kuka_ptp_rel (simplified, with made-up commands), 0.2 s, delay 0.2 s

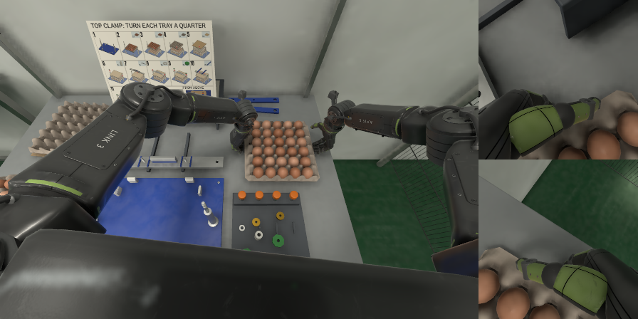R joints 80 29 -124 57 -82 47 -61, 587 -241 762, 9 58 -81, 10 -81 -58, 23, tips 80 53 99, 21 91 126, 4 91 125, -12 90 122, -28 89 109. L joints 76 4 -117 57 -97 57 -20, 563 14 763, 21 -55 -81, 5 -82 57, 22, tips 81 -53 98, 21 -91 126, 4 -91 125, -12 -90 122, -28 -89 109. Torso joints 457. Base. Camera 92 5 1409, 50 5 -86, 10 -99 0

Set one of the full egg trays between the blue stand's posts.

R: PTP_REL {A1 0.83, A2 -0.43, A3 -0.45, A4 1.61, A5 -0.76, A6 0.15, A7 2.19}
R: GRIP(12.8)
R: SET_index({index_x 0.0, index_y -1.1, index_z -0.2})
R: SET_ring({ring_x 0.0, ring_y -1.4, ring_z -0.5})
L: PTP_REL {A1 -0.05, A2 -1.51, A3 0.41, A4 -1.48, A5 0.39, A6 0.69, A7 -0.22}
L: GRIP(11.8)
L: SET_middle({middle_x 0.0, middle_y 1.3, middle_z 0.0})
